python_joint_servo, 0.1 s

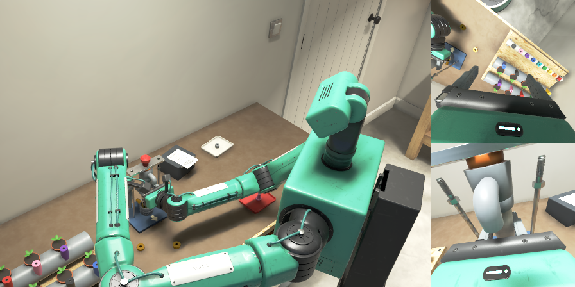R joints 34 12 -59 84 -43 -79 -95, 711 -102 134, 90 -40 -21, -40 -91 0, 39. L joints 91 47 -82 103 92 -98 55, 585 242 350, 0 0 -100, 0 100 0, 110. Torso joints 721. Base. Camera 14 989 1346, 28 -74 -61, -91 -41 7
right.servo_j([0.588, 0.210, -1.037, 1.467, -0.751, -1.385, -1.656])
right.gripper.move(0.039)
left.servo_j([1.583, 0.827, -1.430, 1.791, 1.611, -1.714, 0.967])
left.gripper.move(0.110)
torso.move(0.721)
base.move(0.000, 0.000, 0.000)

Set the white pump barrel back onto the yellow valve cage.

right.servo_j([0.585, 0.207, -1.039, 1.454, -0.757, -1.379, -1.646])
right.gripper.move(0.029)
left.servo_j([1.583, 0.828, -1.430, 1.792, 1.611, -1.714, 0.968])
